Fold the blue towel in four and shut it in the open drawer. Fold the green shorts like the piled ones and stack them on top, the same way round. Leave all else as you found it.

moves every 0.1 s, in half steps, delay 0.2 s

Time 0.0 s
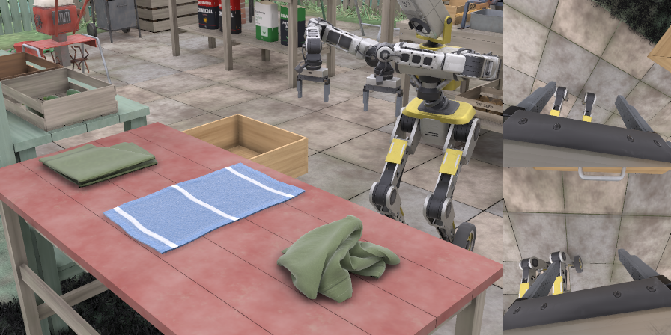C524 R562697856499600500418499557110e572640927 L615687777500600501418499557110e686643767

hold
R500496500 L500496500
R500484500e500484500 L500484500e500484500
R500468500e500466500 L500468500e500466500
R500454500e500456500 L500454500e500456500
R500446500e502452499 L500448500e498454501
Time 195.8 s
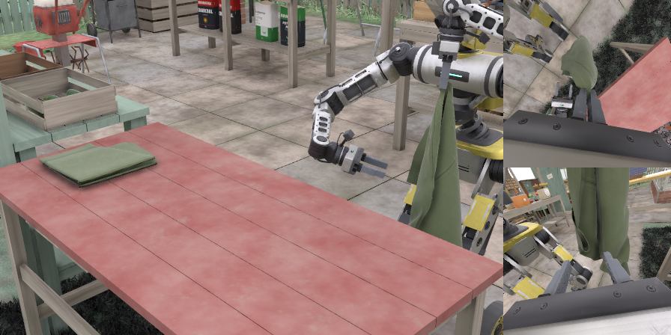C524 R602704689591528471470500405060e567676775 L631630662490599492466488407004e690601625

hold
hold
hold
hold
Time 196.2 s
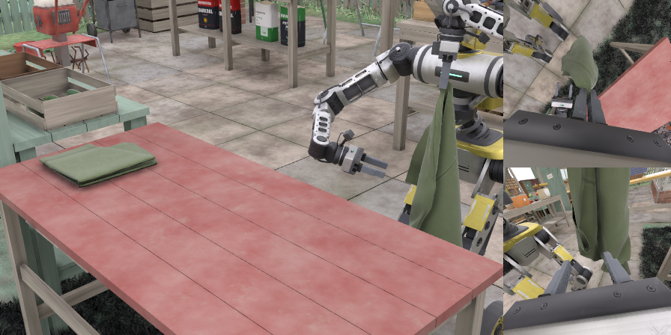C524 R602704689591528471470500405060e567676775 L631630662490599492466488407004e690601625

hold
hold
hold
hold
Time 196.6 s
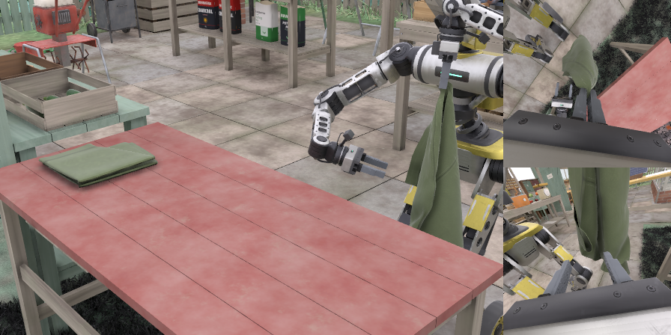C524 R602704689591528471469500405060e567676775 L631630662490599492466488407004e690601625

hold
hold
hold
hold
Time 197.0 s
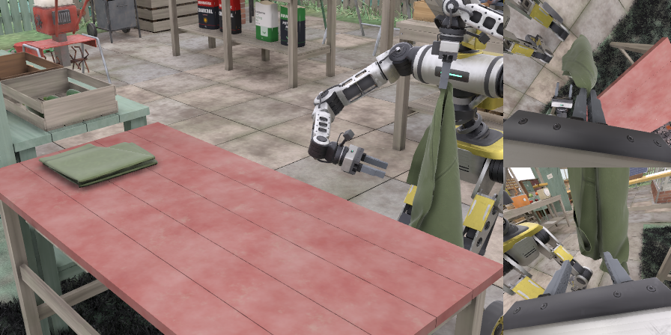C524 R602704689591528471470500405060e567676775 L631630662490599492466488407004e690601625

hold
hold
hold
hold
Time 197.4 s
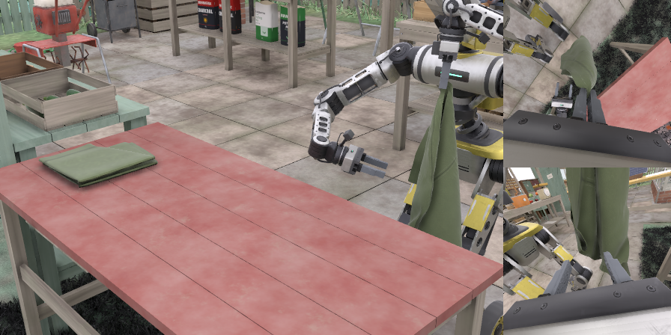C524 R602704689591528471470500405060e567676775 L631630662490599492466488407004e690601625

hold
hold
R506502498
R515504496500500500497e500500497
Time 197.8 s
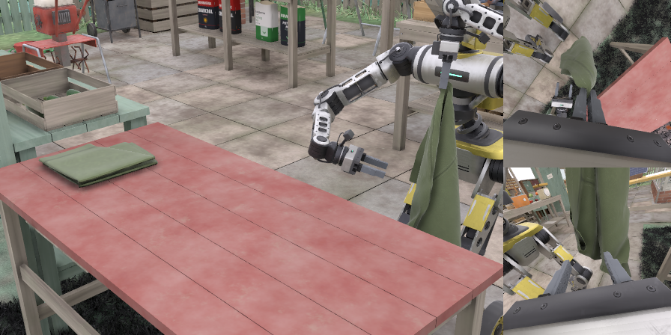C524 R602704689591528471470500405060e567676775 L631630662490599492466488407004e690601625

R523506494e500500497
R525506493
R528508493
R529510495
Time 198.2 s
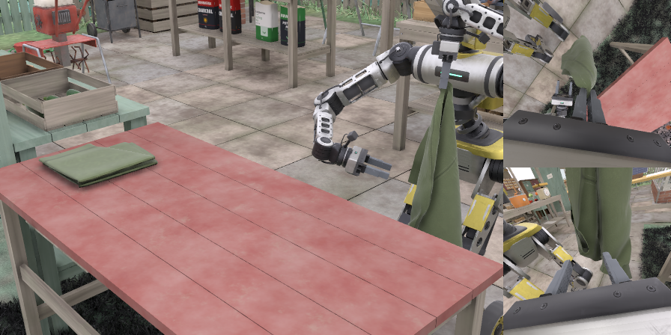C524 R606705688591528471470500405057e567676774 L631630662490599492466488407004e690601625

R531510493
R534510491500500500496 L500498500498500501500
R534510491
R532510492 L501498502500500500500
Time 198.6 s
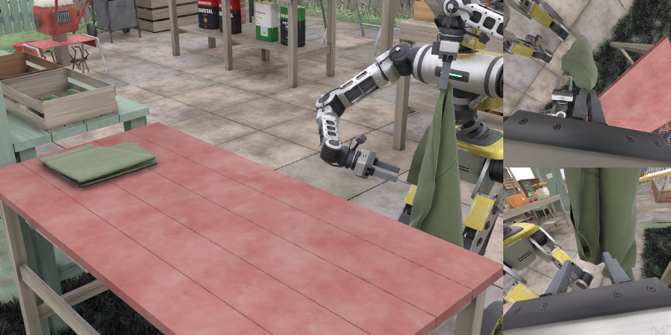C524 R613707686591528471470500405053e569679773 L631630662489599491466488407004e690601625

R532510492
R531510493
R528508493
R525506493500500500497
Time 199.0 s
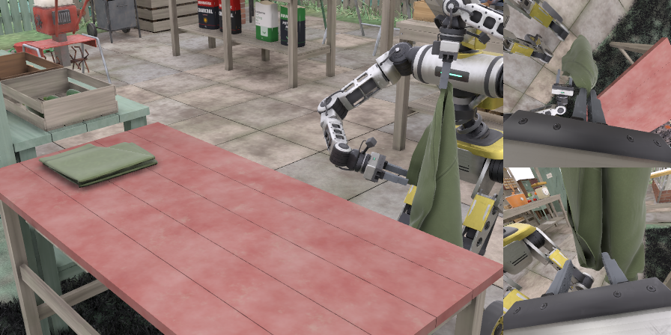C524 R620709684591528471470500405053e571681771 L631630662489599491466488407004e690601625

R522506495e502502493
R517506496e501500494
R510502497
hold
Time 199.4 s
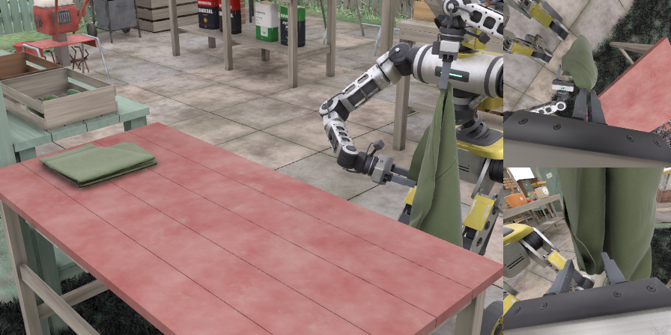C524 R625711683592528471470500405050e572682770 L631630662489599491466488407004e690601625

hold
hold
R498500501500500500488
hold
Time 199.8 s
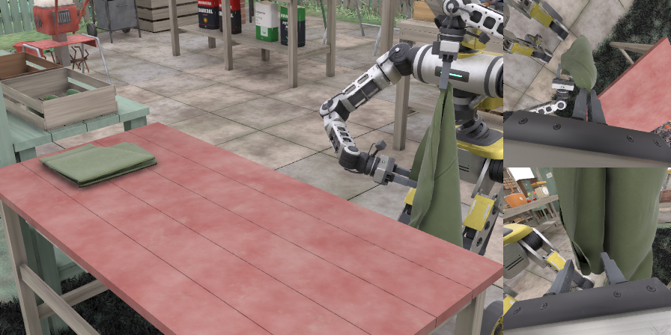C524 R625710683592528471470500405050e572682770 L631630662489599491466488407004e690601625

R500500500
hold
R500500500500500500488
hold
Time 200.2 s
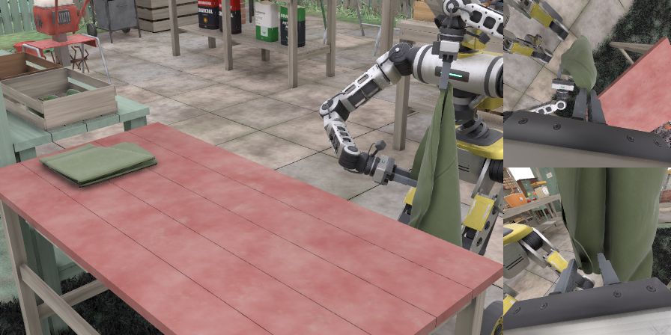C524 R625711683592528471470500405038e572682770 L631630662489599491466488407004e690601625

R500500500500500500490
R500500500500500500490
R500500500500500500497
hold
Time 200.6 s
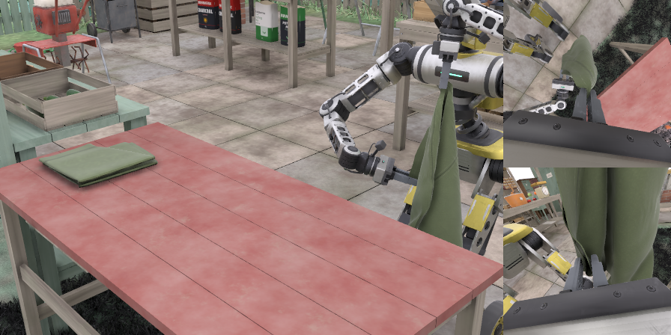C524 R625711683592528471470500405016e572682770 L631630662489599491466488407004e690601625

hold
hold
R500500500500500500493
R500500500500500500493
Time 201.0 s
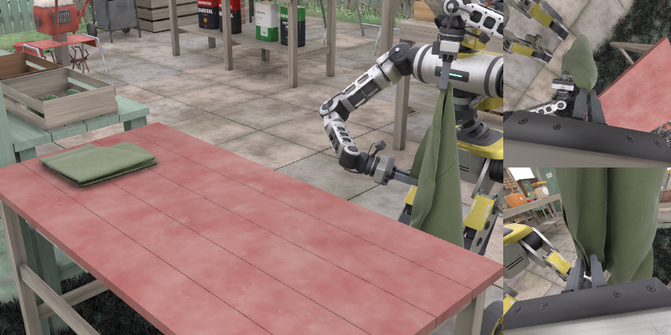C524 R625711683592528471470500405013e572682770 L631630662489599491466488407004e690601625

hold
hold
hold
hold
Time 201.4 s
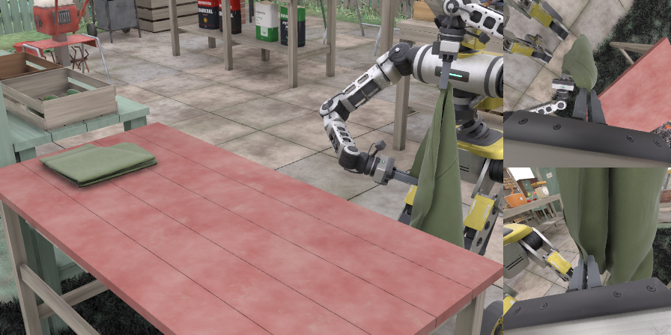C524 R625711683592528471470500405004e572682770 L631630662489599491466488407004e690601625

hold
hold
hold
hold
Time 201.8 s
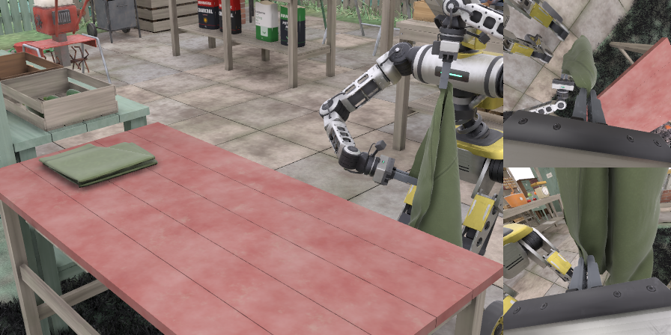C524 R625711683592528471470500405004e572682770 L631630662489599491466488407004e690601625

hold
hold
hold
hold
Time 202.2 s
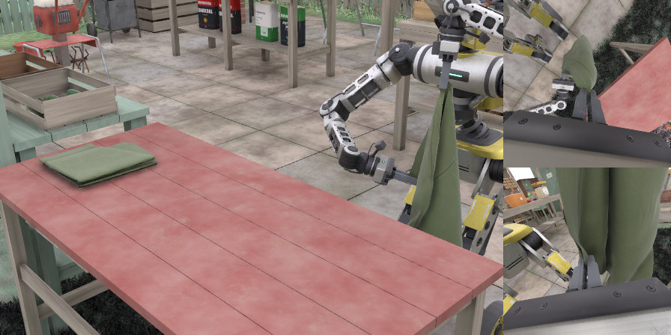C524 R625711683592528471470500405004e572682770 L631630662489599491466488407004e690601625

hold
hold
hold
hold
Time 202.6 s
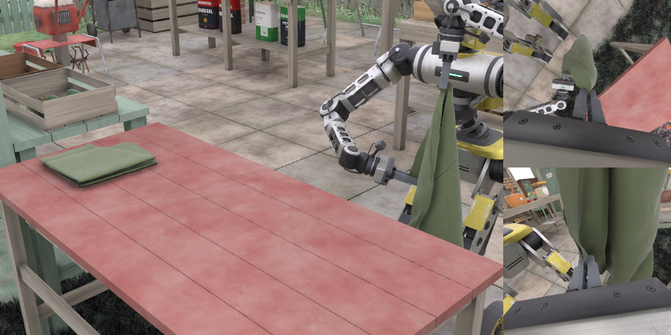C524 R625711683592528471470500405004e572682770 L631630662489599491466488407004e690601625

hold
hold
hold
hold
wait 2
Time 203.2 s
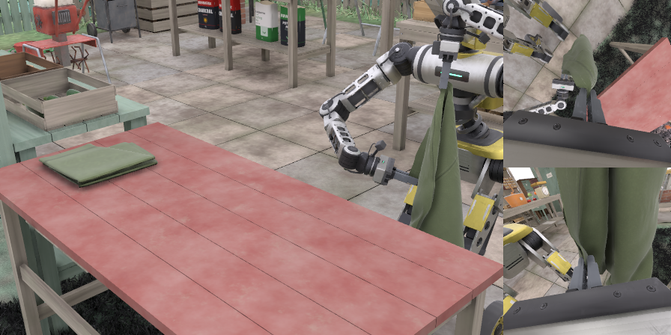C524 R625711683592528471470500405004e572682770 L631630662489599491466488407004e690601625

hold
hold
hold
hold
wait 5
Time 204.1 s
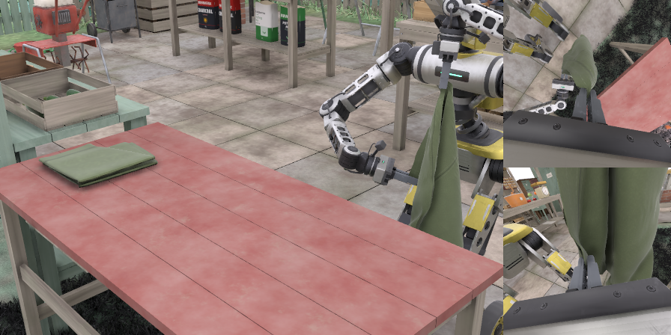C524 R625711683592528471470500405004e572682770 L631630662489599491466488407004e690601625

hold
hold
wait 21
R495492504501502502500 L499502498500494500500
R489486509504504505500 L500504497500486500500
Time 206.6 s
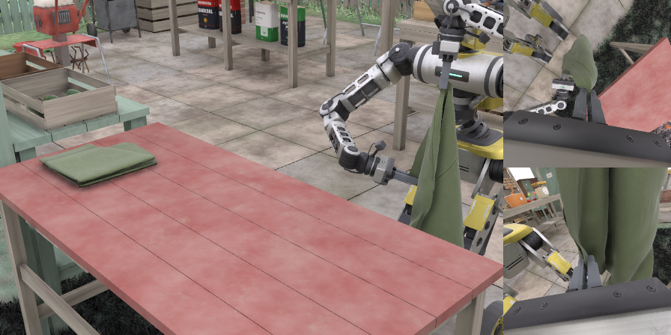C524 R625711683592528471470500405004e572682770 L631630662489599491466488407004e690601625

R484486513505504509500 L500504497500482500500
R483488514505502509500 L500504497501480502500
R483488517506502508500 L502506496501478502500
R483488517508504509500 L502506496501478502500
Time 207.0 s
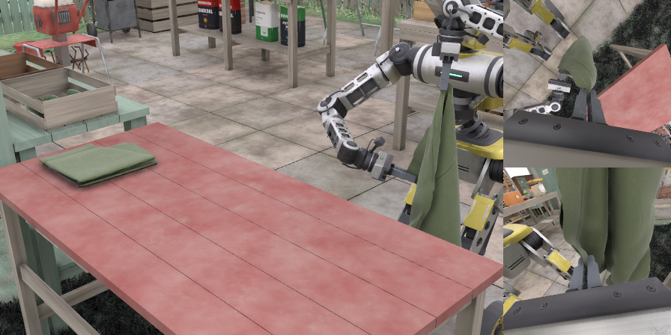C524 R623708685589533469467501406004e569679773 L631631662490599490477488403004e690601625

R481488515508504509500 L500506497503476500500
R480490516508504509500 L502506496503474500500e507494502
R479490519506504511500 L502508496501474502500
R479488519506504511500 L502508496500474500500
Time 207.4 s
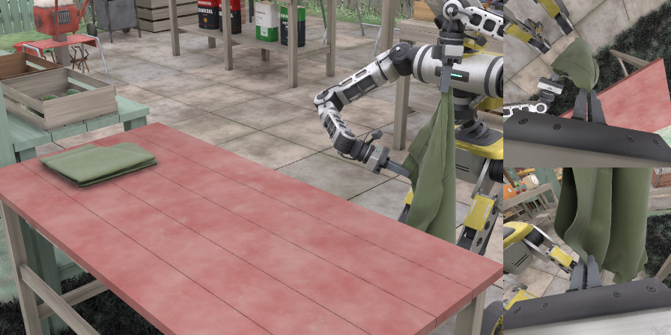C524 R619706688586541469464504407004e566674778 L631633661491599491495490401004e691600625

R478488518507504512500 L501508494500472500500
R477488519509504511500 L501508494501470502500
R478488520509506511500 L502508496501470502500
R479486519507506512500e488466520 L502508496503470500500
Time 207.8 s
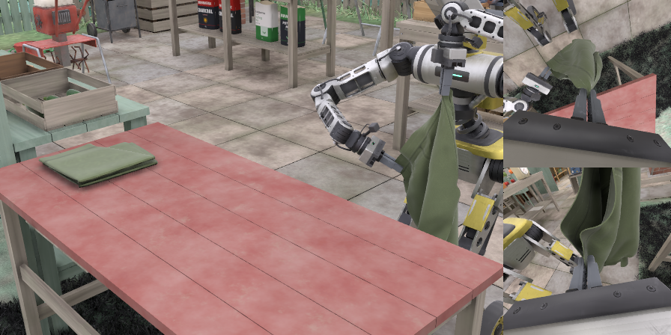C524 R614703692581550468461505408004e564669782 L632635659493599489516491402004e692600625

R477484519508504514500e489466519 L501508494503468500500e507494502
R477484519508504514500e491472518 L501508494501468502500e508494501
R478484520508506514500 L502508496501468502500e506498501
R477482519508506514500 L501510494503466500500e504500499
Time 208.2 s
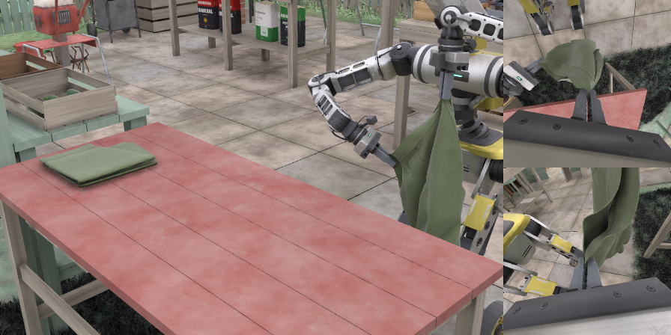C524 R609700697574559469456507410004e562662786 L632637658495599490538493408004e693599625

R477480519510506512500 L502510493503466500500e507498499
R477482519510506512500 L502510493501466502500
R478480518508506514500 L501510494501466502500
R478478518510504515500 L501510494501466502500
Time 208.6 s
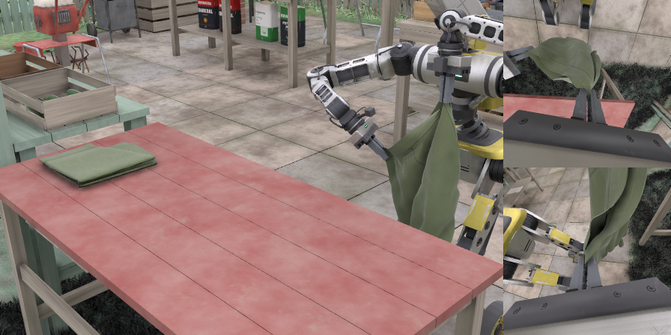C524 R603696701566569470451509413004e561656790 L632639657496599490560494420004e694599625

R477478516510504515500 L501510494503466503500
R479476515508506514500 L503510495504464502500
R479476515508506514500 L503510495503464500500e507496502
R479474515510506512500 L501510494501466502500e505494503
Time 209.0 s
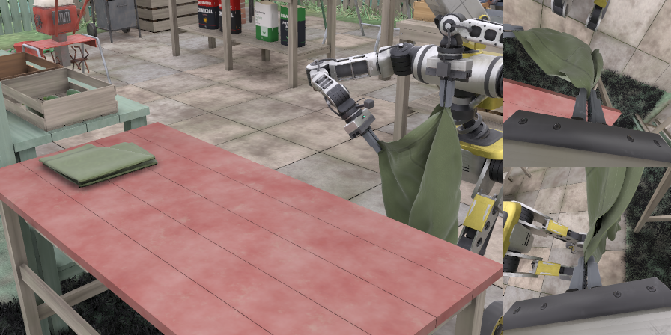C524 R598691705556578472446509416004e560651792 L632642656497600491579497439004e695600624

R480474514511506514500 L501510494501466502500e506498501
R482474512510506515500 L502510493503466500500e504500499
R482472512508506514500 L502510493503466500500e504500499
R482472512508506514500 L501510494501466502500e504500499
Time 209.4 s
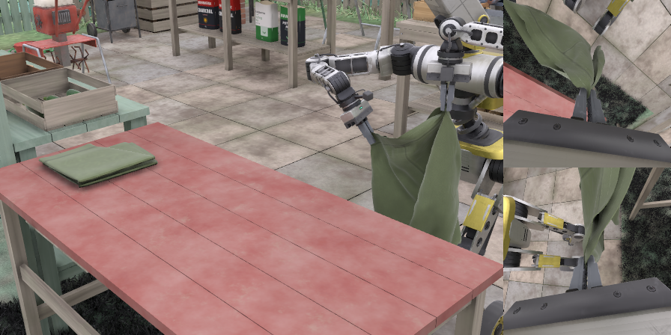C524 R594686708546585476441509420004e559646792 L633644655499600492593498462004e696599625

R482472509508506514500 L501510494501466502500e504500499
R485470507510506512500 L501508494501466502500e504500499
R485470507510504512500 L503508495503466500500e506500501
R485470507508504514500 L503510495503468500500e507500499
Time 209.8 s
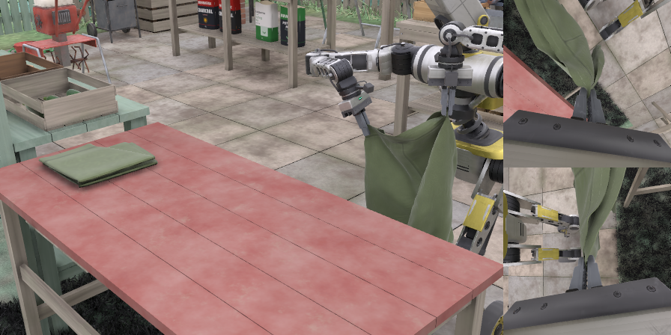C524 R590679710536591480436508423004e559642791 L633647653500600494599499487004e697599624

R487470506508506514500 L501510494501468502500e506500498
R488470504508506514500 L501510494501470502500e504500499
R490472503507504512500 L501508494501470502500e506500501
R488472502509504511500 L502508496501470502500e507500499
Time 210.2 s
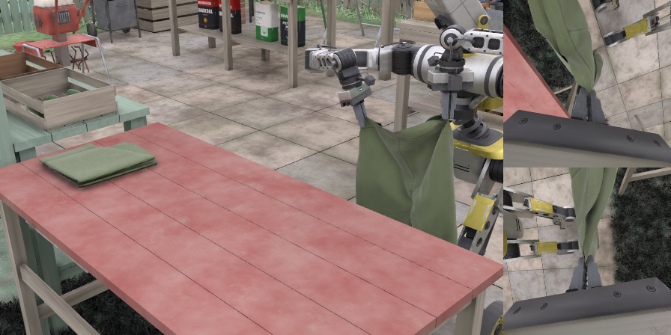C524 R587673712525596485432506427004e558637788 L633649652501600495599500512004e698600624

R490470500509506511500 L502508496503472500500e506502498
R493472501507506512500 L501508494503472500500e504502499
R493474501507504512500 L501508494501472502500e504500499
R493474501508504509500 L500506497501474502500e504500499
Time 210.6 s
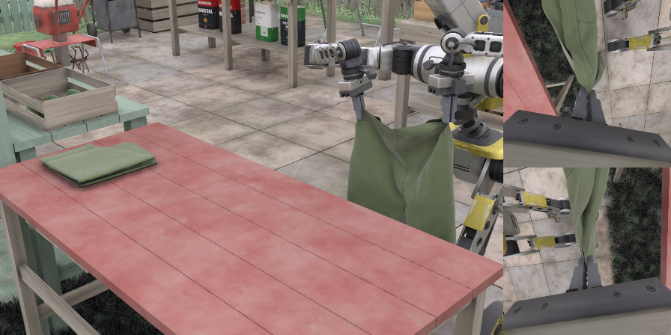C524 R585666712516598490429505430004e557633783 L634651651501600497594500534004e699600624

R494474499508504509500 L502506496501476502500
R494476499506504511500 L502508496503478500500
R495476497505504509500 L502506496503478500500
R495476497505504509500e503472485 L500506497501480502500
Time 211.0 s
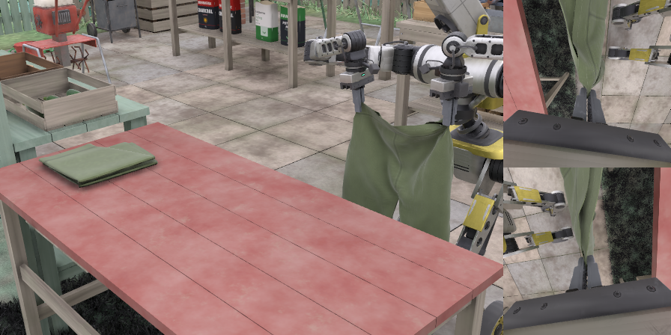C524 R583661712508600495426503432004e557629779 L634653650500600498586500551004e700600624

R497480497506502508500e504466489 L500506497501482502500
R499482498505502506500e504472489 L500504497500482500500
R499488498e502486496 L500502497
hold
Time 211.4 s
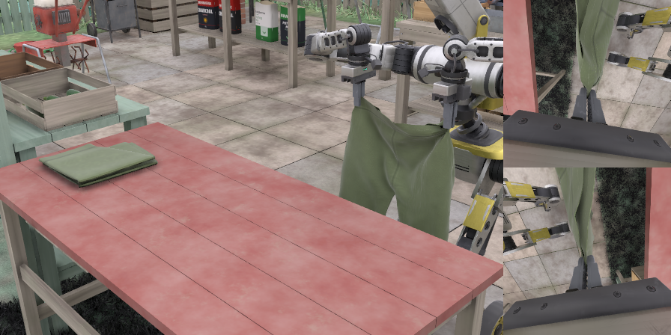C524 R582656711501600499425501434004e557623776 L634654649500600500577500563004e701601623

hold
hold
hold
hold
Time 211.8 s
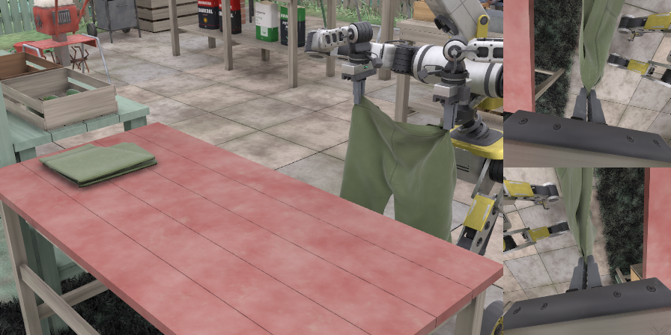C524 R582655711501600500424500435004e558622776 L634655649500600500576500565004e701601623

hold
hold
hold
hold
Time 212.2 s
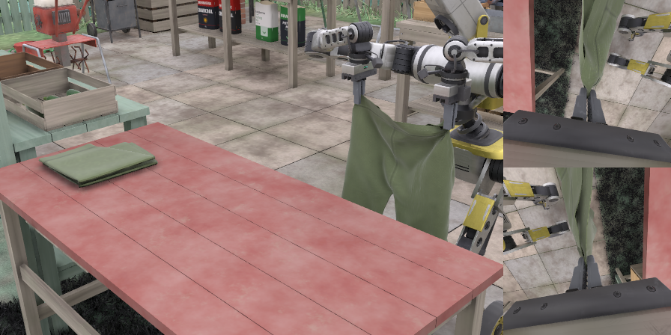C524 R582655711501600500424500434004e558622776 L634655649500600500576500565004e701601623

hold
hold
hold
hold
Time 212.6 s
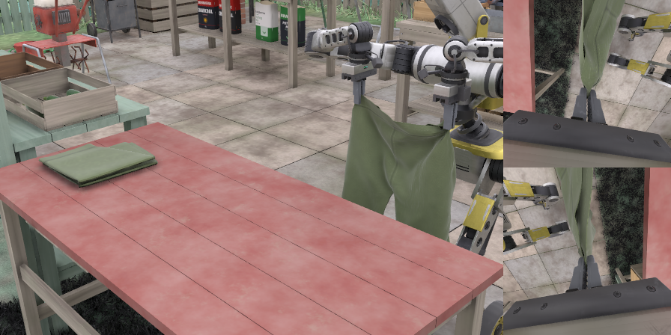C524 R582655711501600500424500434004e558622776 L634655649500600500576500565004e701601623

hold
hold
hold
hold
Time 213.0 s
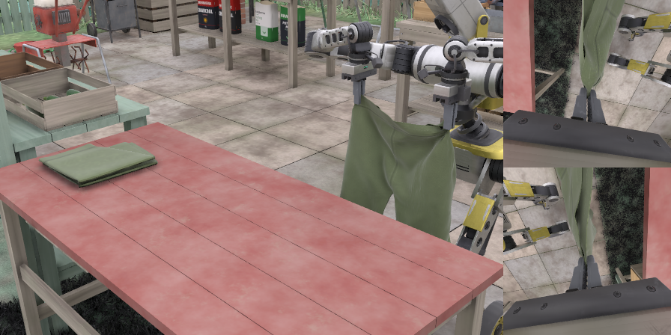C524 R582655711501600500424500434004e558622776 L634655649500600500576500565004e701601623

hold
hold
hold
hold
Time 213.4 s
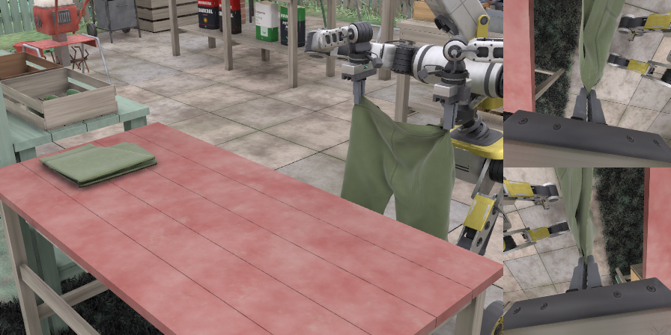C524 R582655711501600500424500434004e558622776 L634655649500600500576500565004e701601623

hold
hold
hold
hold
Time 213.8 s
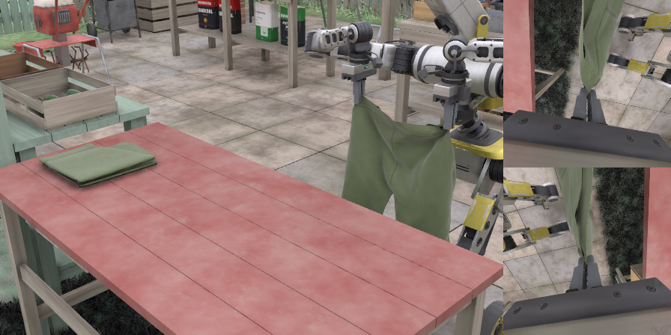C524 R582655711501600500424500434004e558622776 L634655649500600500576500565004e701601623

hold
hold
hold
hold
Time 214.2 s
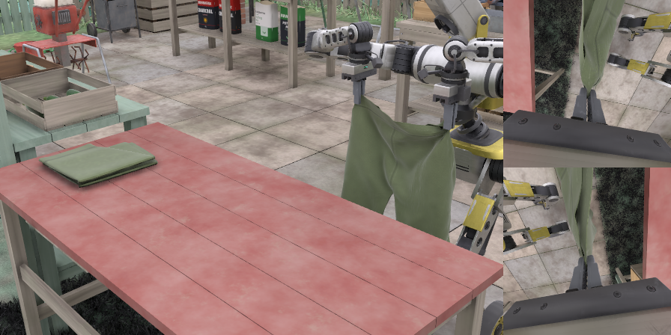C524 R582655711501600500424500434004e558622776 L634655649500600500576500565004e701601623

hold
hold
hold
hold
